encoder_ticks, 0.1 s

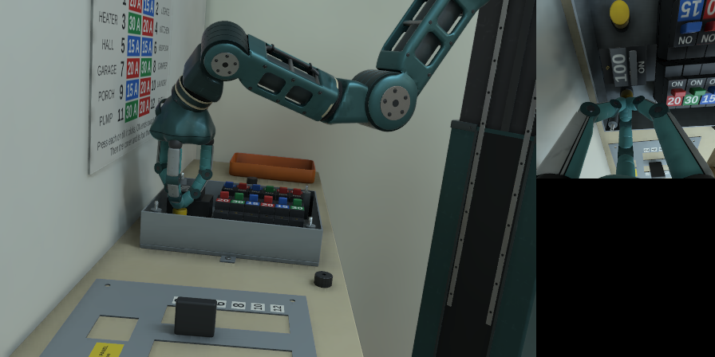R joints 18 23 86 -33 -85 -128, 506 -198 67, 0 0 -100, -27 96 0, 0, tips 0 -6 152, 5 3 152, -5 3 152. Torso joints 762. Base. Camera 901 513 300, -61 -76 -23, -79 60 10
2248,2309,3028,1677,1082,596,0,0,-6,152,5,3,152,-5,3,152,762,0,0,2048

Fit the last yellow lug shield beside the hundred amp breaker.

2249,2310,3046,1678,1066,585,51,0,25,128,-33,-19,113,32,-19,113,763,0,0,2048
